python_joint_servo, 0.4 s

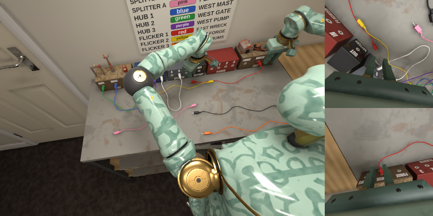R joints 135 42 -107 92 -108 105 -166, 603 -239 106, 7 0 -100, 0 100 0, 22. L joints 136 28 -109 93 -107 96 -109, 611 139 96, 17 4 -98, -62 78 -8, 21. Torso joints 133. Base. Camera 83 296 692, 51 2 -86, -13 -99 -9
right.servo_j([2.356, 0.736, -1.867, 1.608, -1.886, 1.838, -2.899])
right.gripper.move(0.022)
left.servo_j([2.369, 0.491, -1.906, 1.620, -1.862, 1.675, -1.911])
left.gripper.move(0.021)
torso.move(0.133)
base.move(0.000, 0.000, 0.000)

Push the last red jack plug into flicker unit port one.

left.servo_j([2.329, 0.455, -1.886, 1.592, -1.888, 1.681, -1.621])
